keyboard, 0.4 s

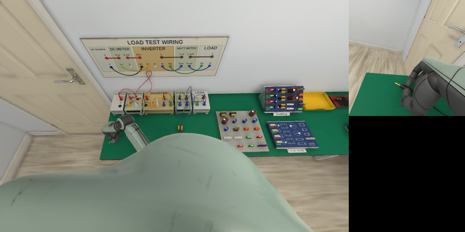R -399 851 297, -13 97 -22, -90 -2 43, 0, tips 23 44 128, 25 67 130, 8 54 75, -13 52 67. Base. Head 15 61. Camera 884, 0 88 48, 100 0 0

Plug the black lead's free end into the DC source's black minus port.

> d2 r41 w31 i13 e2 l9 thumb 1 9 -6 index 1 -8 -6
